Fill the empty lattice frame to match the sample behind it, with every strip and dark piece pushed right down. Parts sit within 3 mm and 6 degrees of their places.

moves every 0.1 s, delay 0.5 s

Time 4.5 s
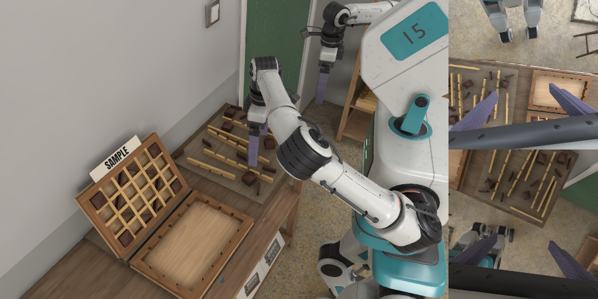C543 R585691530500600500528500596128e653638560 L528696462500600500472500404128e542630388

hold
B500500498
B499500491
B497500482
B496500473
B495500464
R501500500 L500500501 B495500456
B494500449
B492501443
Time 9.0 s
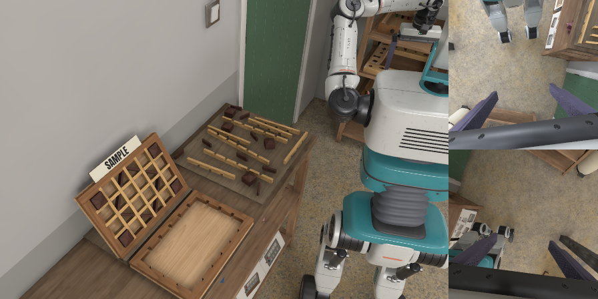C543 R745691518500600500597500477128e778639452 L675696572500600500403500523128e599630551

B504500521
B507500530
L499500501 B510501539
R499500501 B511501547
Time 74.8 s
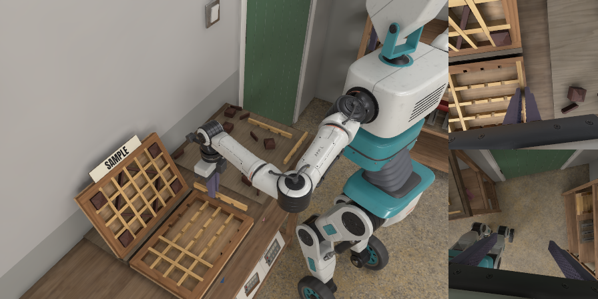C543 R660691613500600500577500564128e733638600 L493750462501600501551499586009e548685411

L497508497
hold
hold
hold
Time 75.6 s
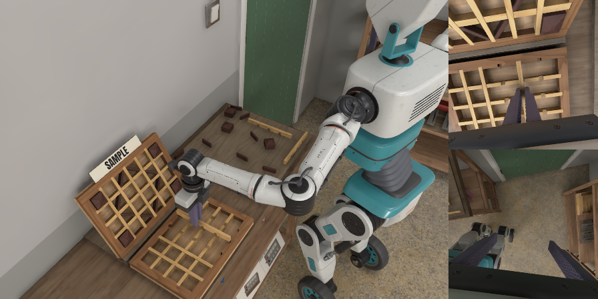C543 R660691613500600500577500564128e733638600 L481756441500600500552500585009e550686410

L500504500
L500503499
L500502500
L501502501
L501503501
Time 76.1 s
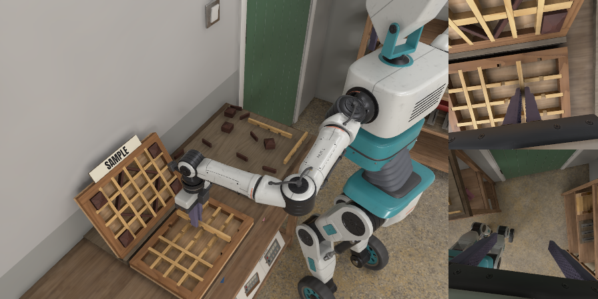C543 R660691613500600500577500564128e733638600 L481758441500600500552500585009e550686410

L501503501
L500502501
L500502500
L499504500
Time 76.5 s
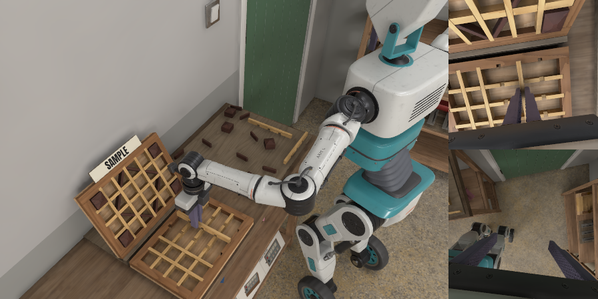C543 R660691613500600500577500564128e733638600 L481759441500600500552500585009e550686410

L499505500
L500505500
L500506500
L500506500
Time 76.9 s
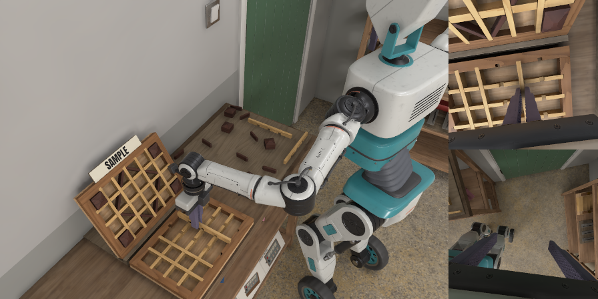C543 R660691613500600500577500564128e733638600 L481760441500600500552500585009e549686410

L500504500
hold
hold
L500501500500500500511
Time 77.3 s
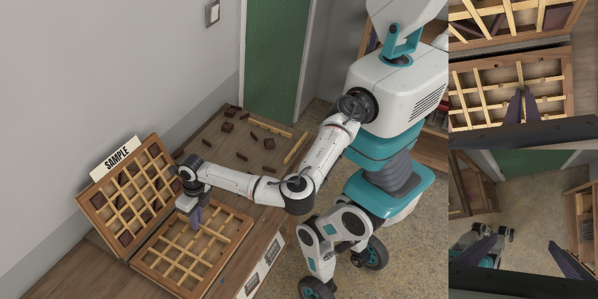C543 R660691613500600500577500564128e733638600 L481762441500600500552500585009e549686410

L500499500
hold
hold
hold
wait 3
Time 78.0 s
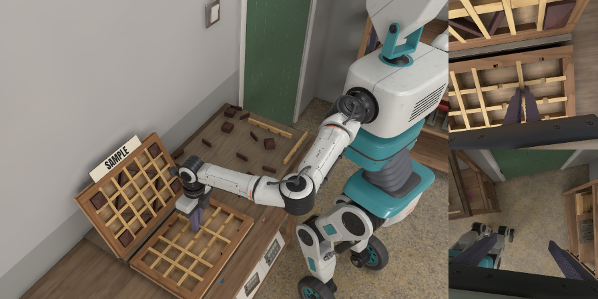C543 R660691613500600500577500564128e733638600 L481763441500600500552500585009e549686410

L500489500e503504499
L501479502500501500500
L507475513500505500500
L515476525500509500500
L522483536500513499500
L527492543500516499500e495498503
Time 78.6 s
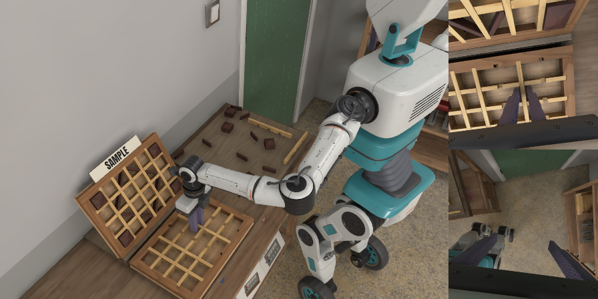C543 R660691613500600500577500564128e733638600 L481763441500600500552500585020e549686410

L529497547500518499500e493499504
L530499547500518500500e491499506
L532501545501518499500e489496507
L533500545501518499500e486494509
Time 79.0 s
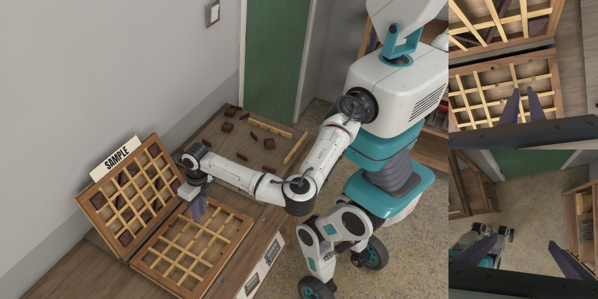C543 R660691613500600500577500564128e733638600 L484753447499600500558501581020e550686410

L534501544500518499500e483493511
L534500543501518500500e481491515
L536500542501518499500e478489519
L537500541501518499500
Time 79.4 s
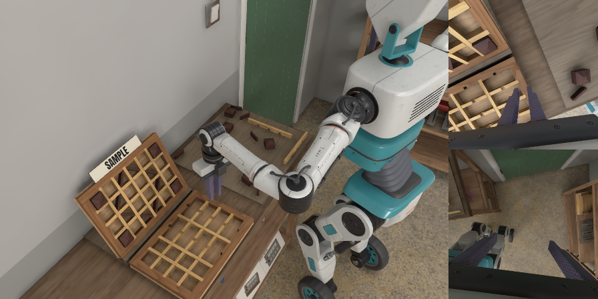C543 R660691613500600500577500564128e733638600 L496751466499600499577501564020e547685411

L538500540500518499500
L540500539500518499500
L541500538501518499500
L541500538501518499500
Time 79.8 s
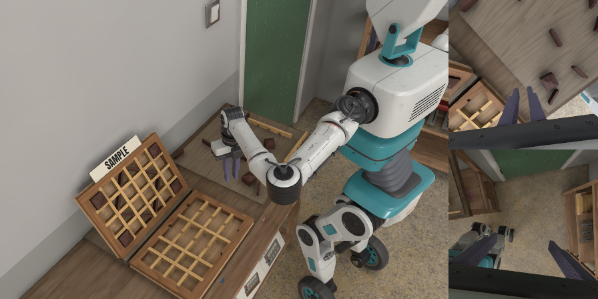C543 R660691613500600500577500564128e733638600 L511751485499600499592501540020e540682416

L541500537501518499500e476481554
L542500536501518499500e480481560
L543500534501518500500
L545500533501518499500
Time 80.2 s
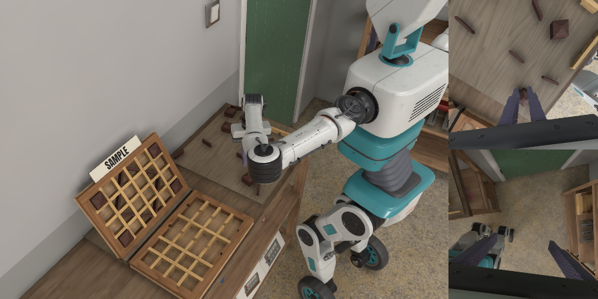C543 R660691613500600500577500564128e733638600 L527751503499600499599501514020e528675429

L545500533501518499500
L545500532501517499500e503491568
L542502528501515499500
L536504523501513499500
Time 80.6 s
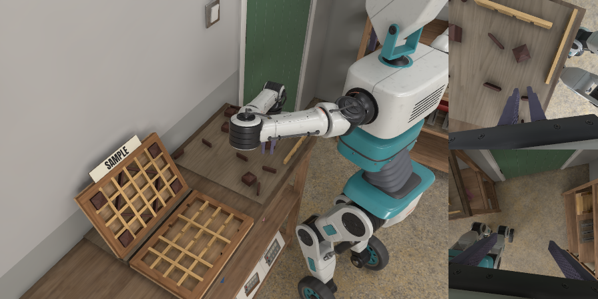C543 R660691613500600500577500564128e733639600 L545751519499600499599500486020e516667453

L525507515500509499500
L514508509500505499500
L506506505501503499500
hold
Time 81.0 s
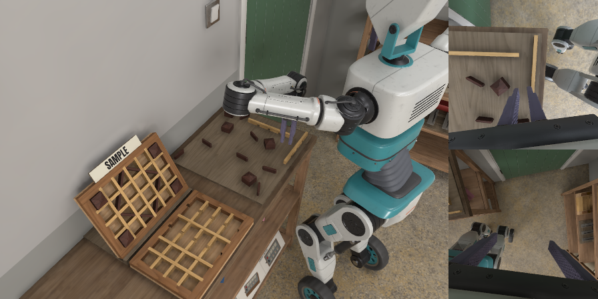C543 R660691613500600500577500564128e733638600 L565751533499600499592500460020e514662483

hold
hold
L501501502
L502503503
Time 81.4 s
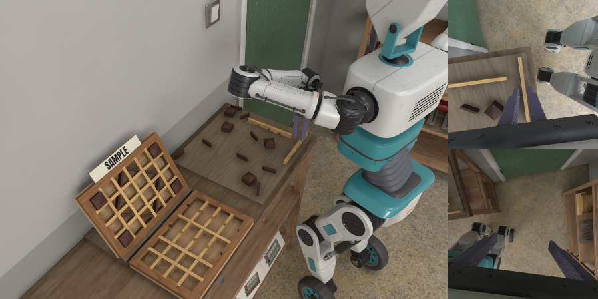C543 R660691613500600500577500564128e733638600 L576753540500600499585500447020e518663500

L501509503
L500516501
L500518500
L500516500
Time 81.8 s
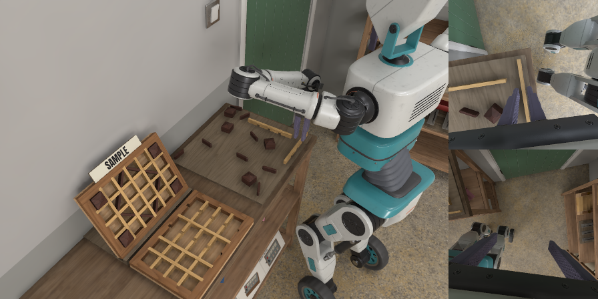C543 R660691613500600500577500564128e733638600 L577754541500600500584500446020e518664500

L500511500e502503504
L500507500e501500503
Le501502501
hold
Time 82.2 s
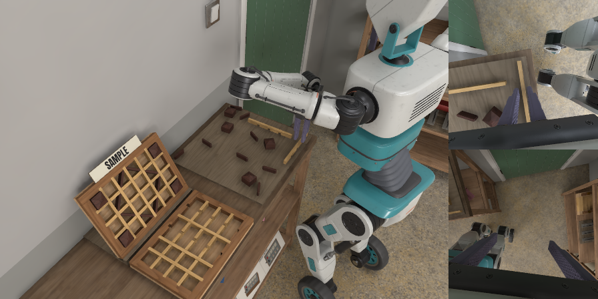C543 R660691613500600500577500564128e733638600 L577758542500600500584500446020e518666502

hold
L500499500500500500480
hold
hold
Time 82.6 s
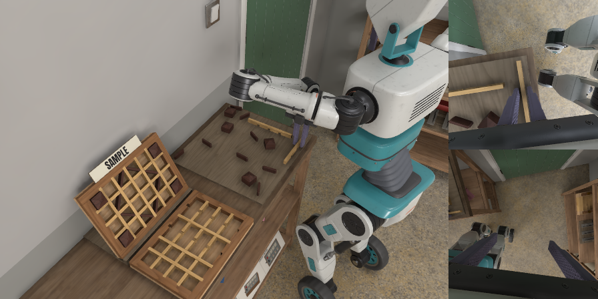C543 R660691613500600500577500564128e733638600 L577763542500600500584500446020e518668504

hold
hold
hold
hold
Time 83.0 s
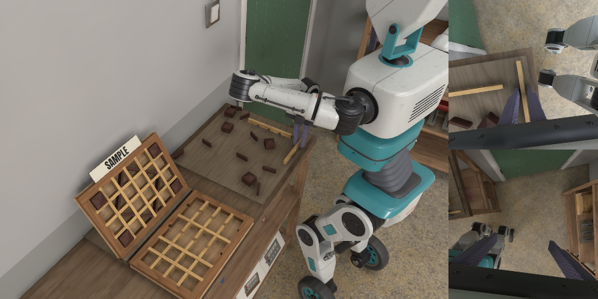C543 R660691613500600500577500564128e733638600 L577763542500600500584500446020e518669504

hold
L500490500
L498479499500499500500
L489473494500496501500
L478473489500492500500
L467480481500487500500
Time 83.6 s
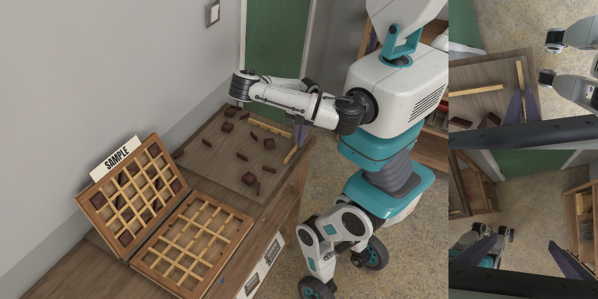C543 R660691613500600500577500564128e733638600 L577764542500600500584500446009e518669504

L459488476499483500500e490495441
L456495472499482500500e495500437
L456498471499482501500
L457500470499482501500
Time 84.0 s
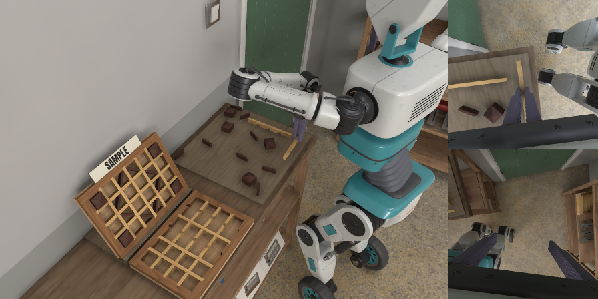C543 R660691613500600500577500564128e733638600 L574754540500600500586500450009e517664499

L457500470499482501500
L458500469500482501500
L460500467500481501500
L461500466499481501500
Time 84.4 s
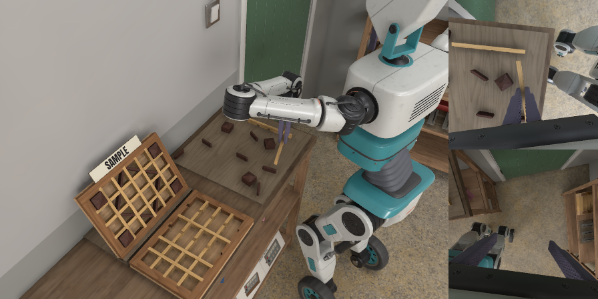C543 R660691613500600500577500564128e733638600 L556750529501600500596499473009e514662473

L461500466499482501500
L461500465499482501500
L463500463499482501500
L465500462499481500500e524514474
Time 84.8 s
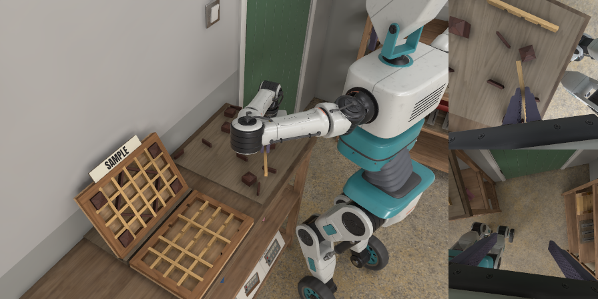C543 R660691613500600500577500564128e733639600 L538750515501600501600499500009e518669446

L466501462499481500500e523515477
L467500461499482501500e521514482
L468500459499482501500
L468500458499482501500
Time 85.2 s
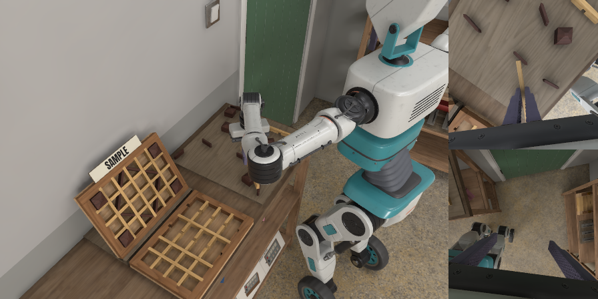C543 R660691613500600500577500564128e733638600 L522749500500600501596500528009e529676427

L469500458499482500500
L471501457500482500500e514507491
L473503457500482501500e513510493
L477508461499484501500
